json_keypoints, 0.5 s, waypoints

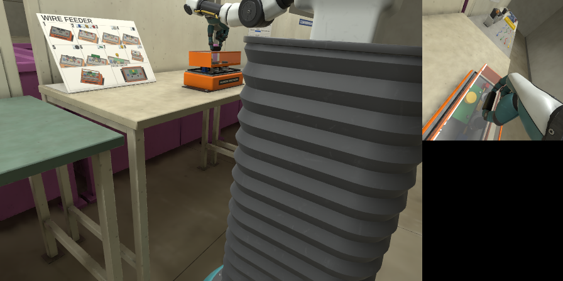R 602 -409 1027, -7 0 -100, 1 -100 0, 29, tips 17 17 124, 15 76 125, 6 45 63, -10 43 56, -22 41 51. Base. Camera -155 613 1089, 55 -74 -38, -79 -61 6
{"arm": {"points": [610.0, -409.0, 1146.5, 601.4, -385.0, 1026.7, 602.1, -433.8, 1026.9], "thumb": [16.5, 16.7, 124.3], "index": [15.2, 75.9, 125.1], "middle": [6.4, 45.1, 63.0], "ring": [-9.7, 42.9, 55.7], "little": [-21.6, 41.3, 50.6]}, "base": [0.0, 0.0, 0.000]}

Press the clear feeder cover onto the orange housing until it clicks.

{"arm": {"points": [609.5, -409.0, 1129.7, 601.1, -392.6, 1010.0, 601.6, -426.1, 1010.0], "thumb": [16.5, 36.7, 120.4], "index": [17.1, 57.1, 121.2], "middle": [6.4, 45.2, 62.9], "ring": [-9.8, 43.1, 55.4], "little": [-20.8, 40.5, 51.3]}, "base": [0.0, -0.1, 0.000]}
